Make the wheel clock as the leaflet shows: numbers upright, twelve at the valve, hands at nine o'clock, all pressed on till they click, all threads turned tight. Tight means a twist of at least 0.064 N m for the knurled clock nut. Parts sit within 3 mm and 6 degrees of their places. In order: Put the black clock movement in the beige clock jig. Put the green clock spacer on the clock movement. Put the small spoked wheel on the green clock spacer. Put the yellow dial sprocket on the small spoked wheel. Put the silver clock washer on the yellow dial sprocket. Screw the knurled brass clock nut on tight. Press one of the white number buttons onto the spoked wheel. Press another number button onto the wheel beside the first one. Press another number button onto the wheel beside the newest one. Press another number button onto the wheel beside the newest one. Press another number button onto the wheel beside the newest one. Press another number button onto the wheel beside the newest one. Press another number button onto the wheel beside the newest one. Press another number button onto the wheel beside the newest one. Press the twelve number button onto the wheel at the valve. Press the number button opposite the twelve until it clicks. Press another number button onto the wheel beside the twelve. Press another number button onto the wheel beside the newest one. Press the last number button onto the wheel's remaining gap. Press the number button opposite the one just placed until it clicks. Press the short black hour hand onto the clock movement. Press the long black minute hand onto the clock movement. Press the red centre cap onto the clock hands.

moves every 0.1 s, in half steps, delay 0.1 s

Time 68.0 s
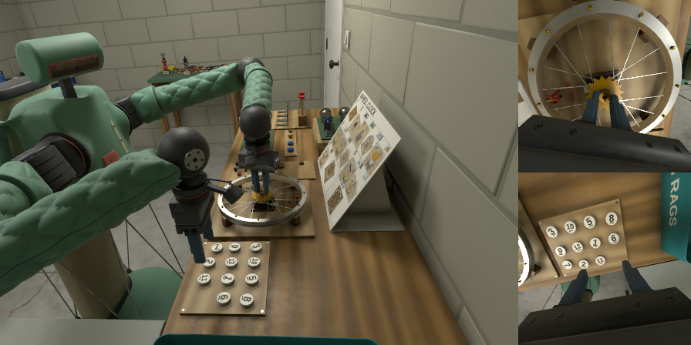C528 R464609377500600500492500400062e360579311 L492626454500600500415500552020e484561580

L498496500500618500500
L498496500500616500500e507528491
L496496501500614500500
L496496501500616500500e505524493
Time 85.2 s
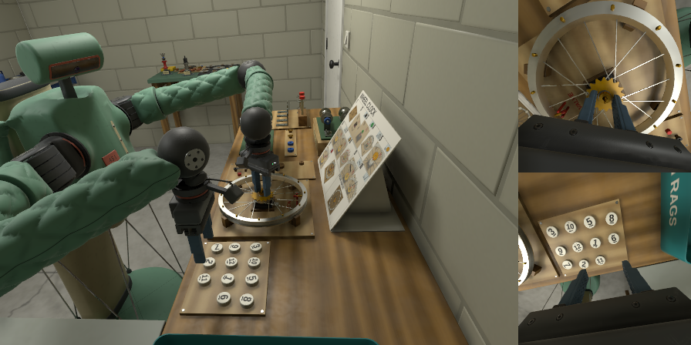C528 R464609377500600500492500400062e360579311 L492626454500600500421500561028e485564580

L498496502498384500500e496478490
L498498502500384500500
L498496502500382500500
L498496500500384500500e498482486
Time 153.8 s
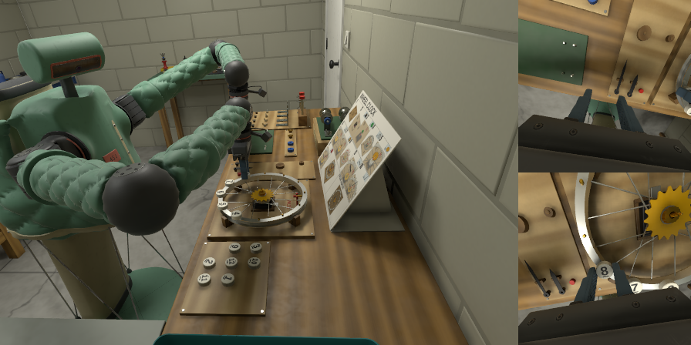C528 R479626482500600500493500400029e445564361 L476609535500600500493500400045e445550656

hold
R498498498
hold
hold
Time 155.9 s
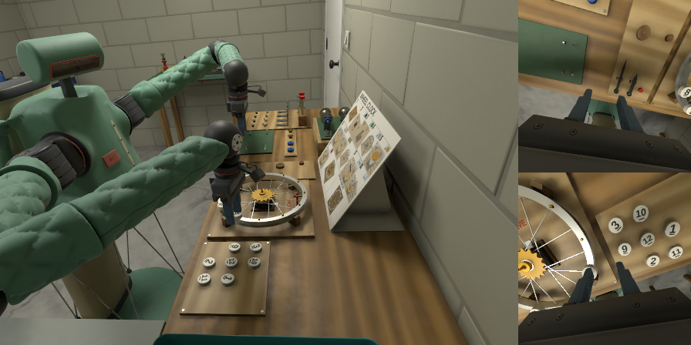C528 R474622417500600501473501404042e393573320 L476609534500600500493500400045e445550657

R498544464
R500534486
R498518498
R498508502500500500500
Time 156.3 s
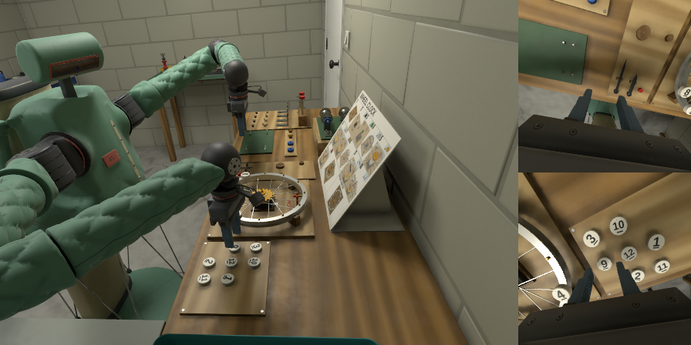C528 R474630407500600500472500404042e385577317 L476609534500600500493500400045e445550657

R498502502
hold
hold
hold
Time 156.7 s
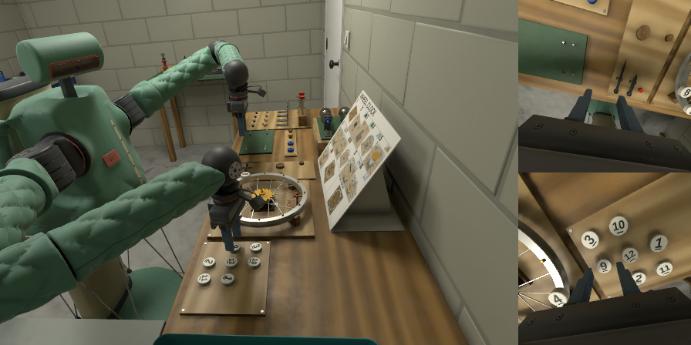C528 R474632407500600500472500404042e385578317 L476609534500600500493500400045e445550656

hold
hold
R499496504
R499496506
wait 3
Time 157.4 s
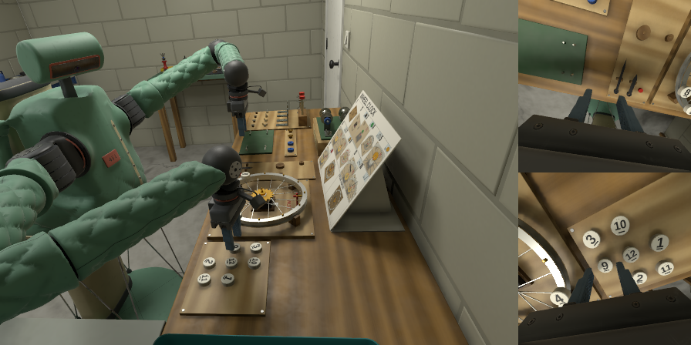C528 R474631408500600500472500404042e386578317 L476609534500600500493500400045e445550656

R498508502500494500500
R498520502500488500500
R496524503
R496518503500496500500
R498508502
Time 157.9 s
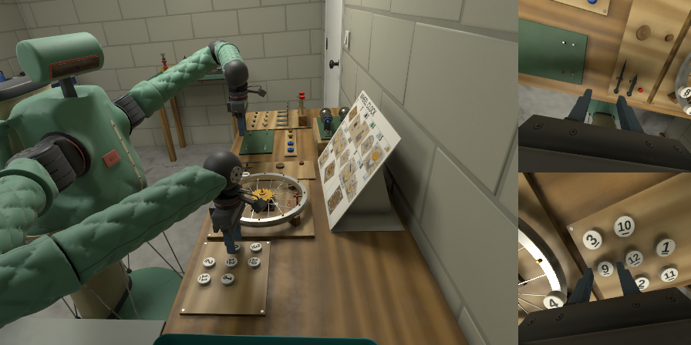C528 R474635408500600500477500403042e386579317 L476609534500600500493500400045e445550656

hold
hold
R498496502500500500460
R498496502500500500460
R498498502500500500460
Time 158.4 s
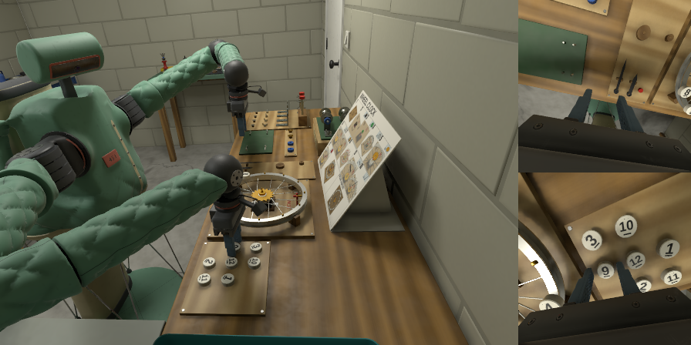C528 R474637408500600500478500402042e386580317 L476609534500600500493500400045e445550656

R498498500500500500464
hold
hold
R498498502
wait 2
R498484502e509488505
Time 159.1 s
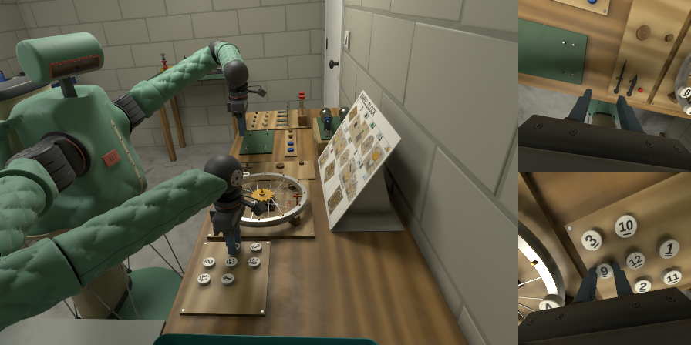C528 R474637408500600501478500402029e386580317 L476609534500600500493500400045e445550656

R498466502
R499438508
R501420518
R509422543
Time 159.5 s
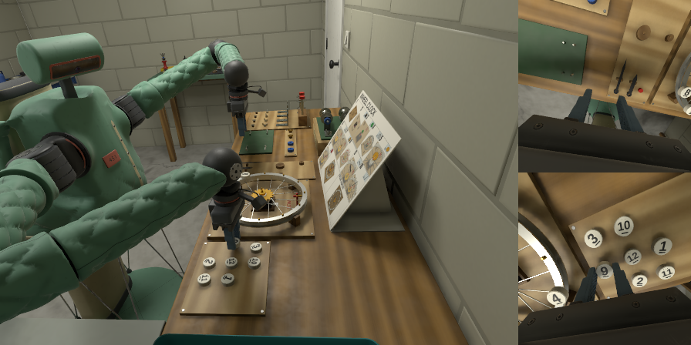C528 R474631408500600501478501402029e386577317 L476609534500600500493500400045e445550656

R516440570498498500500
R525464597498496500500e598466548
R528484613500494500500e608470558
R529496621500492500500e611476564
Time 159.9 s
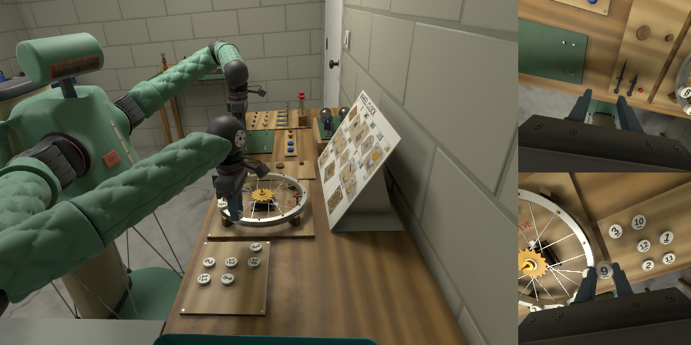C528 R477618421500600500479500402029e399570323 L476609534500600500493500400045e445550657

R527498619502490498500e608482573
R527498623502490498500e609482581
R527498623500490500500e606486583
R529498621500490500500e603488592
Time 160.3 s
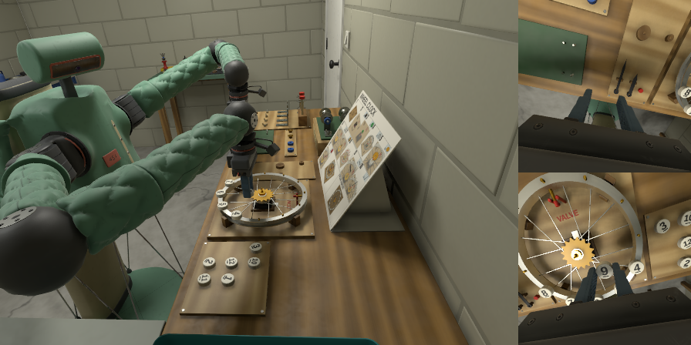C528 R484618446500600500485500401029e420565337 L476609534500600500493500400045e445550656

R529496619502490500500e593488591
R528496615502494498500
R525498609
R519506588
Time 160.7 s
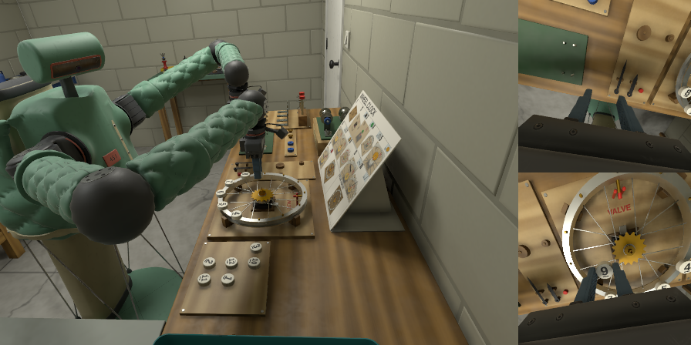C528 R491618471500600500492500400029e440561356 L476609535500600500493500400045e445550656

R515512562
R508516535
R502514512
R498510498
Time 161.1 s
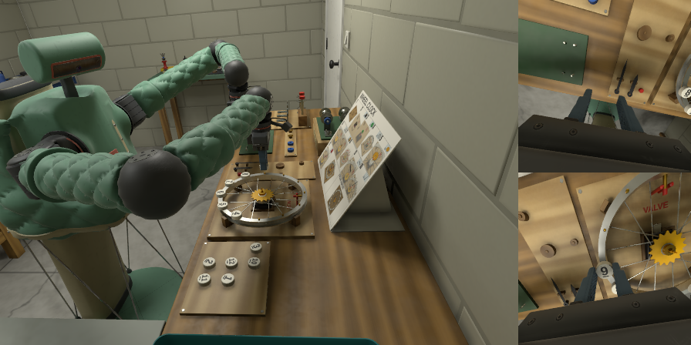C528 R495621486500600500492500400029e449562368 L476609535500600500493500400045e445550656

R497504496500498500500
R498500498
hold
hold
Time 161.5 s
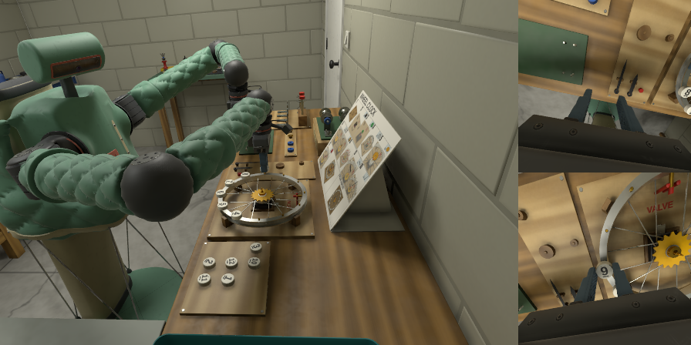C528 R495623486500600500493500400029e450563368 L476609535500600500493500400045e445550657

hold
hold
hold
R497496496e503500504
R497498494
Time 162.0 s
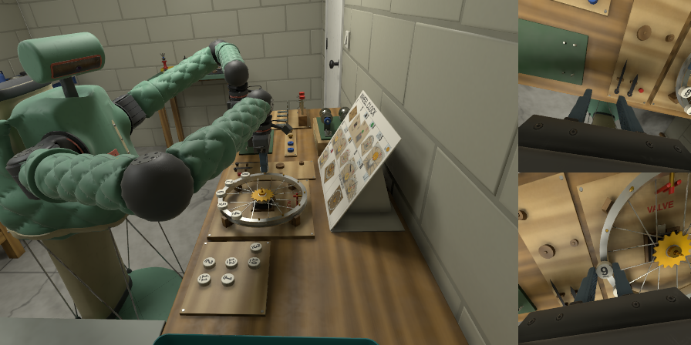C528 R495623486500600500493500400029e450563368 L476609535500600500493500400045e445550657

hold
R497498496
hold
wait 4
R496502499
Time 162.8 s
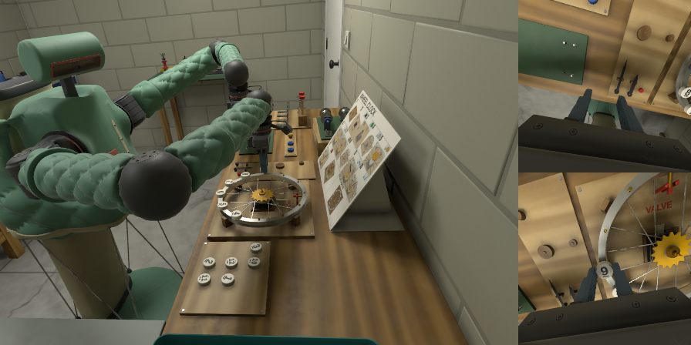C528 R495623485500600500493500400029e449562367 L476609535500600500493500400045e445550656

R496506499500498500500
R498508498
R500510498
R498510498
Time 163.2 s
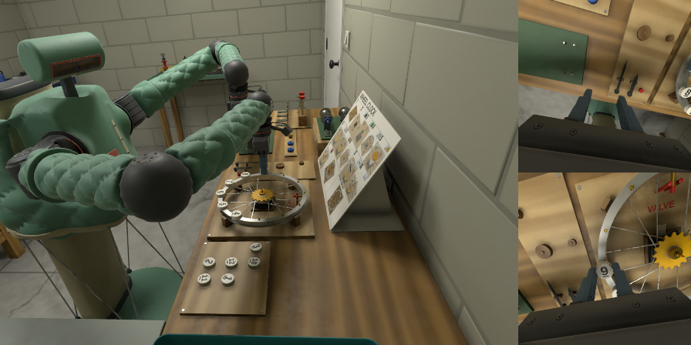C528 R494624485500600500493500400029e450563367 L476609535500600500493500400045e445550656

R498508498
R498504498
hold
R498498498
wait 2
R498498498500500500516
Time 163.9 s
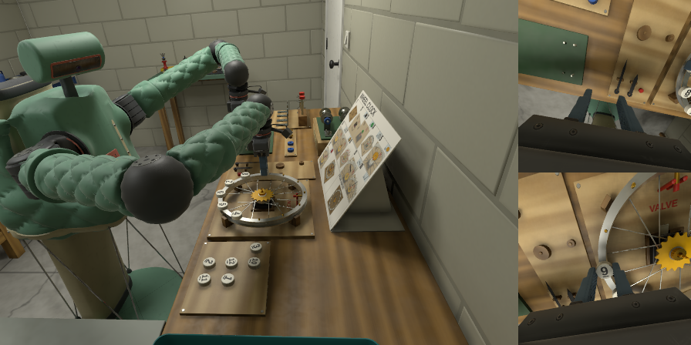C528 R494626485500600500493500400029e450564367 L476609535500600500493500400045e445550656

hold
hold
hold
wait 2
R498488498
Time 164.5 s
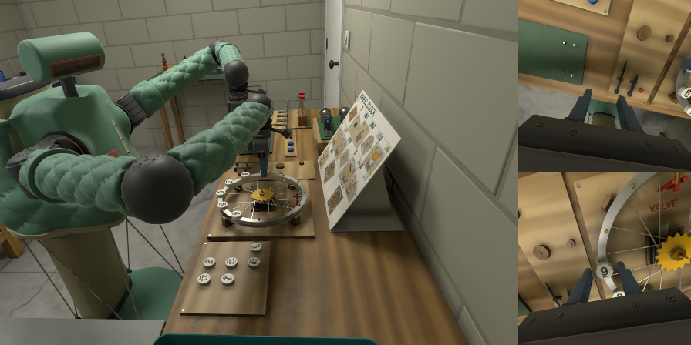C528 R494626485500600500493500400045e450564367 L476609535500600500493500400045e445550656

R497474496
R497466482
R495464458
R493470426502502500497e458498446
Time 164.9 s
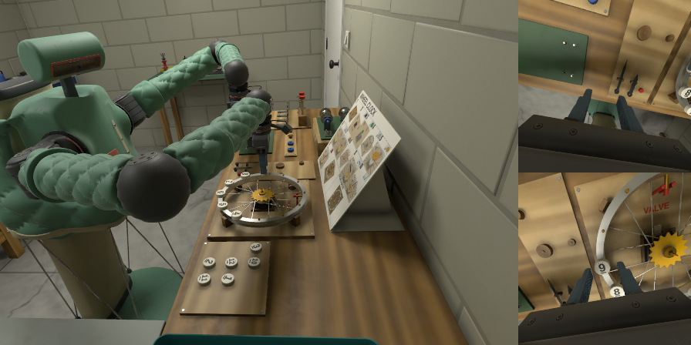C528 R494621483500600500493500400045e449563367 L476609535500600500493500400045e445550656

R490482396502504500500e440508425
R489494376500508500500e428516415
R487498368498510500500e422520414
R488498370500512500500e419520421
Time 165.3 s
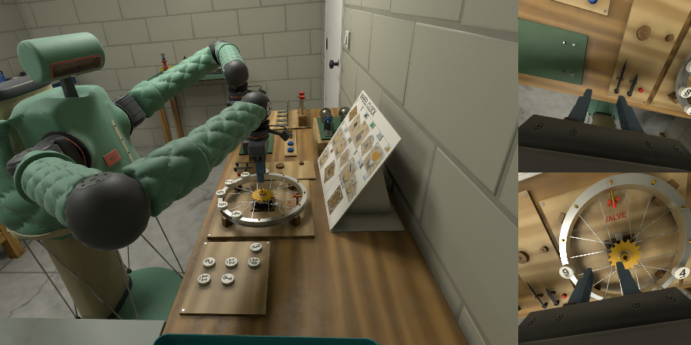C528 R492619462500600500490500401042e436563351 L476609535500600500493500400045e445550656

R488498370500512500500e416522423
R488498372498512500500e417522431
R488496370498514500500e416522437
R488496370500514500500e415526442
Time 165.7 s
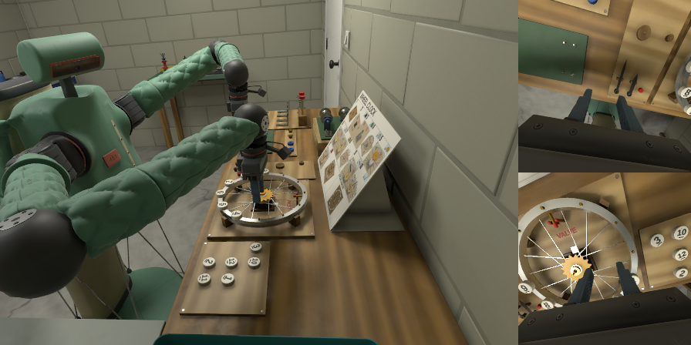C528 R490619435500600500481500402042e417566335 L476609535500600500493500400045e445550657

R488496370500512500500e416524448
R489502376498508500500e421522455
R490510382498506500500e429524464
R492526396e440532470
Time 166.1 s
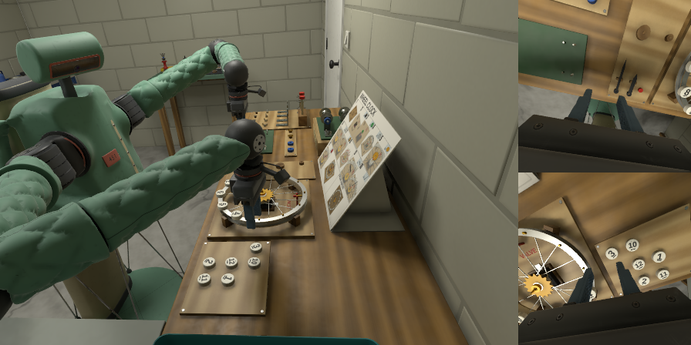C528 R488619408500600500474500404042e397571323 L476609534500600500493500400045e445550657

R493546424500502500500e458532479
R495554458e480524489
R497544482e495514497
R497524496
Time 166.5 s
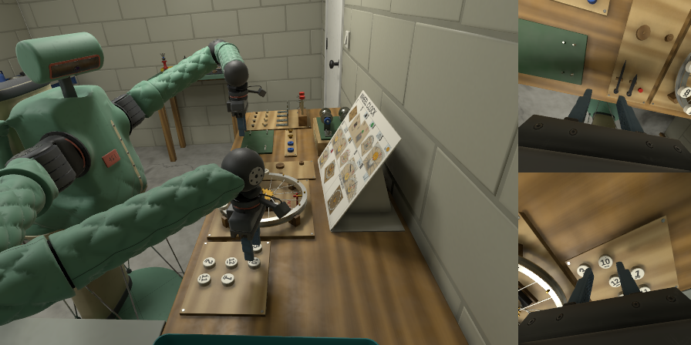C528 R486629393500600501472501404042e386577317 L476609534500600500493500400045e445550657

R498510500
hold
R498498502
hold
hold
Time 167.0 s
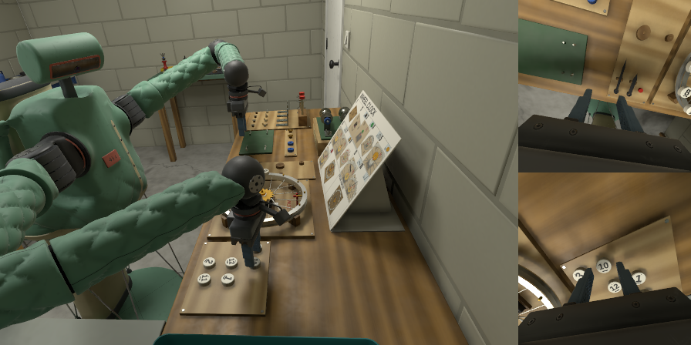C528 R486632393500600500472500404042e385578317 L476609534500600500493500400045e445550656

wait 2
R499496504
R499496506
R499496506
hold
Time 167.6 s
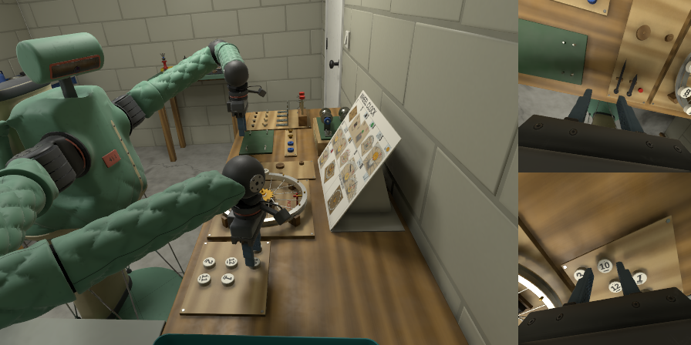C528 R487632394500600500472500404042e385578317 L476609534500600500493500400045e445550656

hold
hold
R498508502500496500500
R498518502500490500500
R498522502
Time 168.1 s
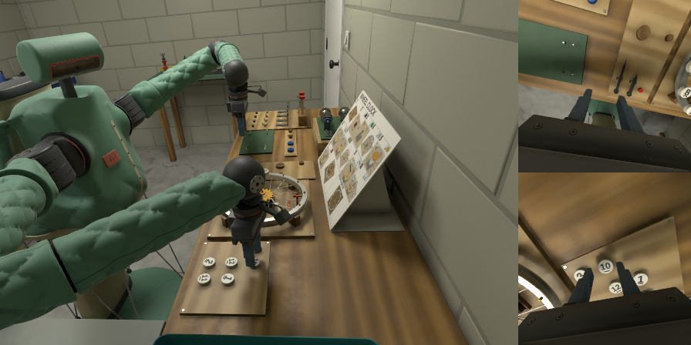C528 R487633394500600501474501403042e386578317 L476609534500600500493500400045e445550656

R496518501498496500500
R496510501
hold
hold
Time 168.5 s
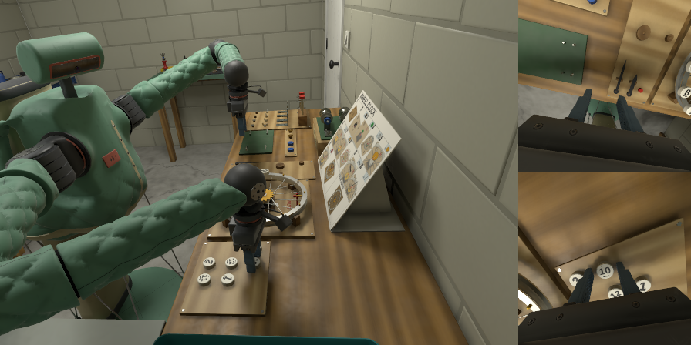C528 R486637394500600500477500403042e386579317 L476609534500600500493500400045e445550656

R498496502500500500460
R498496502500500500460
R498496502500500500460
R498496502500500500467
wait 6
R498482502
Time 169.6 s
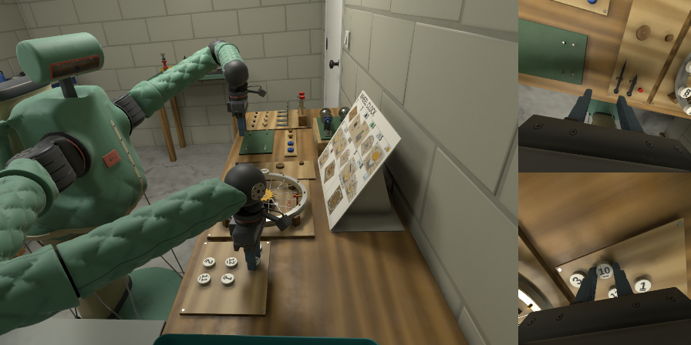C528 R486637394500600500477500403029e386579317 L476609534500600500493500400045e445550656

R499464504
R502436512
R504418526
R511424553e551466524
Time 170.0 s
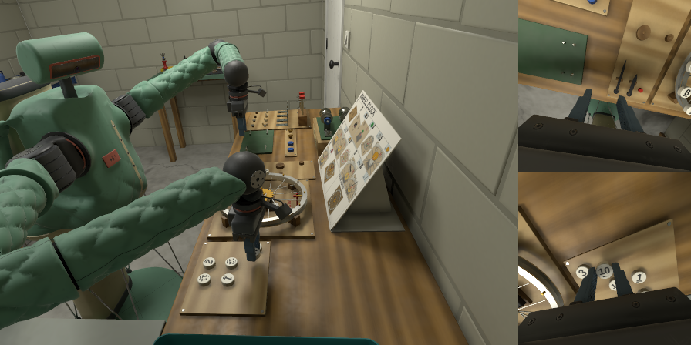C528 R487628395500600500477500403029e387578317 L476609534500600500493500400045e445550657

R520442582500498500500e573466534
R527466607500496500500e593470547
R529486621500494500500e603478555
R530496625500492498500e604482561
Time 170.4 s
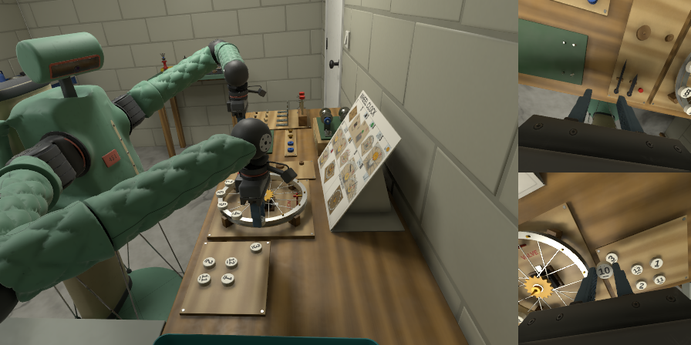C528 R492618413499600500479500402029e399571323 L476609534500600500493500400045e445550657

R530498625500490498500e605486567
R530498627502490500500e604486573
R530496627502490500500e603486582
R530496625500490500500e598490583
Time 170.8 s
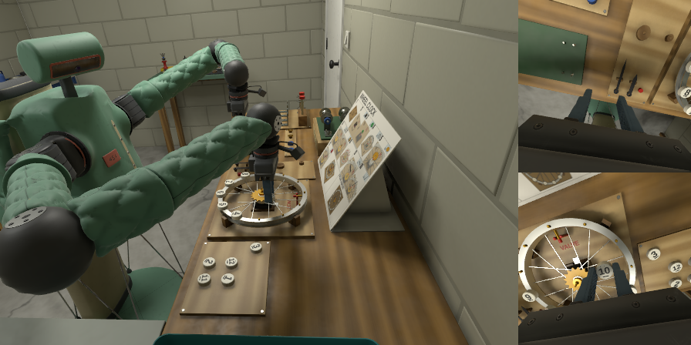C528 R499618439500600500486500401029e420566336 L476609534500600500493500400045e445550656

R527496623500492500500e595492589
R530498625500492500500e591492594
R529498619e583494593
R524502603502498498500e570500585
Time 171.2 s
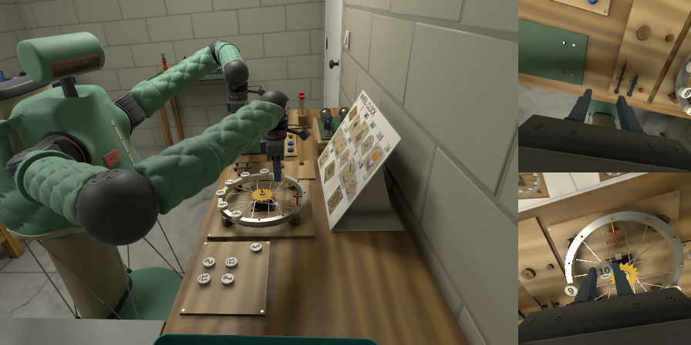C528 R506618465499600499492499400029e439563354 L476609535500600500493500400045e445550656

R519508586
R511516551
R506518523
R501514504
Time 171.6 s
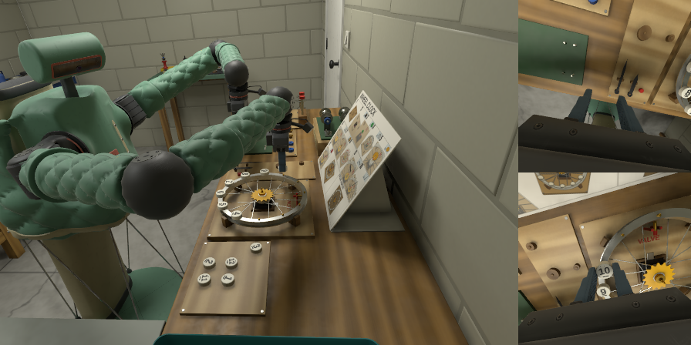C528 R510621480500600500492500400029e450563368 L476609535500600500493500400045e445550656

R498506498
hold
hold
hold
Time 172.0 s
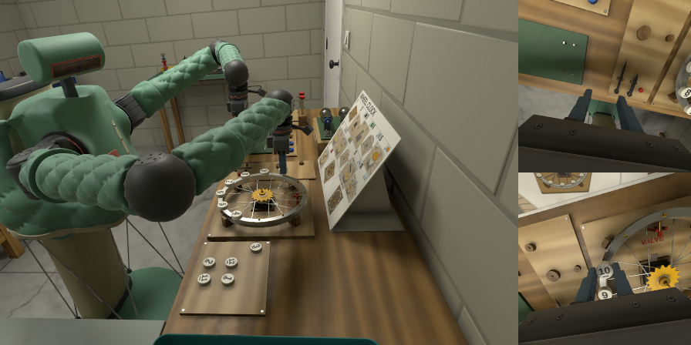C528 R510622481500600500492500400029e451564369 L476609535500600500493500400045e445550657

R498498498
R497498496
R497500494
hold
R497498496
